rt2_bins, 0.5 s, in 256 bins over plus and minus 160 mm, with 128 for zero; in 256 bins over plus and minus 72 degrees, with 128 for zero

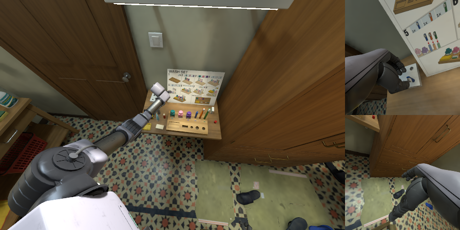R 270 -329 83, 0 0 -100, 100 0 0, 96, tips 15 -12 123, 26 105 124, 5 106 125, -16 106 122, -40 102 103. L 577 558 99, 0 0 -100, -61 -80 0, 25, tips 15 -26 124, 22 -67 125, 5 -67 126, -11 -40 66, -27 -38 60. Base. Head 45 60. Camera 207 48 856, 35 36 -86, 71 -70 0

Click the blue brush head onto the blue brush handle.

0 128 128 128 128 128 128 0 128 128 128 128 128 128 128 128 128 128 128 128 128 128 128 128 130 125 128 129 128 188 128 128 128 128 128 128 128 128 128 128 128 128 128 128 128 128 128 128 128 128
